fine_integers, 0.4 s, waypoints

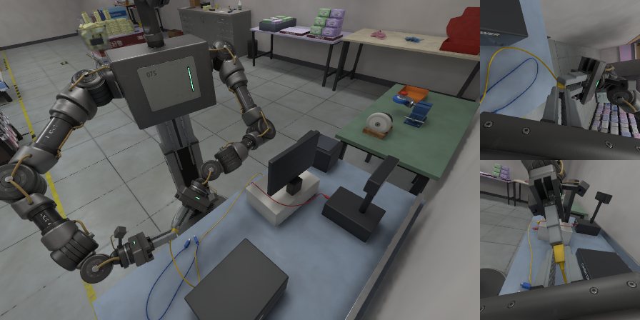R 538 -225 235, -6 98 -19, 88 14 45, 16. L 526 -195 244, 36 -81 -45, -30 -56 77, 7. Base. Camera 986 -193 871, -65 36 -67, 52 85 -6
53827,-22478,23468,-9884,-17392,-13762,1561,52598,-19466,24387,20900,-1111,5820,661,0,0,0

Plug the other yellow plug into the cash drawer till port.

53710,-22509,23448,-9870,-17391,-13712,0,52719,-19463,24471,20847,-1102,5877,3855,0,0,-2
